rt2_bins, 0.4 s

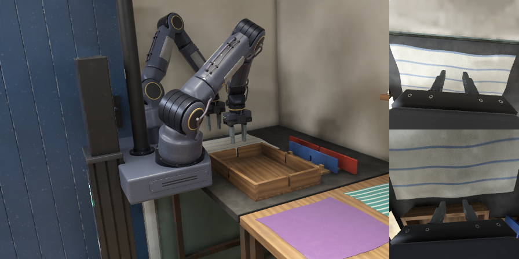R 402 91 78, 0 0 -100, 100 -1 0, 41. L 405 338 78, 0 0 -100, 100 -1 0, 41. Base. Camera -278 -1183 523, 35 90 -26, 92 -38 -8

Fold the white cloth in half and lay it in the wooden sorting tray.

0 127 138 87 128 128 128 159 128 138 88 128 128 128 160 128 128 128
